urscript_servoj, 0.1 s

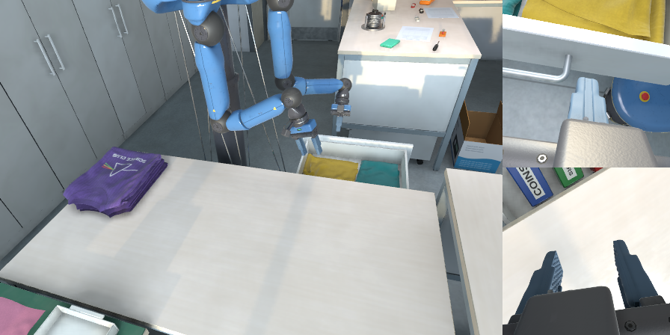R joints -19 -6 127 -5 -100 -79, 436 -113 951, 37 4 -93, 92 10 37, 55. L joints 50 -4 87 35 -102 -118, 340 327 777, 23 -60 -77, -94 -35 -1, 0. Torso joints 726. Base. Camera 940 -1015 1713, -52 58 -63, 78 62 -8
servoj([-0.3308, -0.1075, 2.2213, -0.0846, -1.7379, -1.3794]) # right
rq_move(105) # right
servoj([0.8648, -0.0717, 1.5124, 0.6138, -1.7745, -2.0562]) # left
rq_move(255) # left
set_torso([0.726])
set_base([0.000, 0.000, 0.0000])

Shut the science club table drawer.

servoj([-0.2398, -0.1061, 2.2381, -0.0629, -1.7521, -1.4284]) # right
rq_move(99) # right
servoj([0.8957, -0.0398, 1.3819, 0.6394, -1.7502, -2.1239]) # left
rq_move(254) # left
set_base([0.000, 0.000, -0.0001])
